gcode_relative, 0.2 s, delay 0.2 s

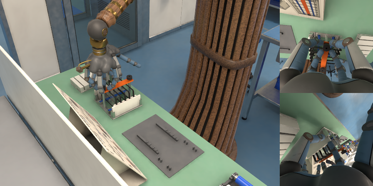R 449 -133 66, -8 65 -75, -10 75 66, 20, tips 0 -20 179, 146 0 157, 0 20 179, -146 0 157. L 576 -14 133, 1 0 -100, 87 -50 1, 35, tips 0 27 179, 28 0 179, 0 -27 179, -28 1 179. Base. Camera 945 1001 928, -38 -69 -62, -87 49 0

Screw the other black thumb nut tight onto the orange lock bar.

T1 G91 G1 X0.0 Y0.0 Z0.0 A0.0 B0.0 C0.0 S5.1
T2 G91 G1 X0.3 Y-0.1 Z0.5 A0.0 B0.1 C10.9 S9.0
T2 M100 (thumb) 0.0 -3.4 -0.9
T2 M100 (index) -3.6 0.0 -1.3
T2 M100 (middle) 0.0 3.6 -1.3
T2 M100 (ring) 3.6 0.6 -1.3
